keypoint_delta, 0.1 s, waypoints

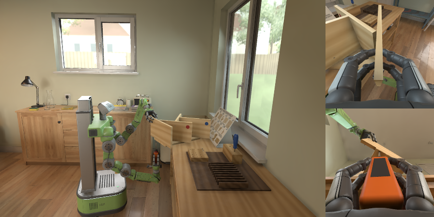R -49 773 1619, 0 -100 0, -1 0 -100, 34, tips 19 -25 145, 18 26 145, -18 26 145, -18 -24 145. L -80 457 1662, 44 52 -74, -86 1 -51, 8, tips 19 10 146, 18 -14 146, -18 -14 146, -18 10 145. Base. Camera 1362, 0 20 98, 100 -1 0

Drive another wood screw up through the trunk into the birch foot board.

R501487500498499486499499514t500536482i500450471m500448468r503550469 L503507499504504505491505497t500465475i500548463m500549462r500455463 B500500500
